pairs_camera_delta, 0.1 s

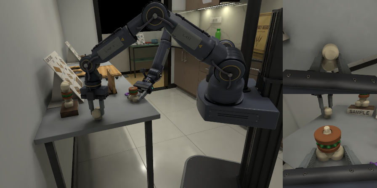R -41 23 979, -57 66 -50, -76 -19 61, 69. L -199 83 792, 5 93 36, 98 2 -18, 36. Base. Camera 1206, -5 -93 -36

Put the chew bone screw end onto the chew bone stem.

R: position x=+0 y=-1 z=+0 rotation rx=+0.0 ry=+0.0 rz=+0.0 grip=-10 | L: position x=+4 y=-32 z=-5 rotation rx=-0.2 ry=-4.7 rz=-1.8 grip=-36 | base forward=+0 left=+0 turn_left=+0.0
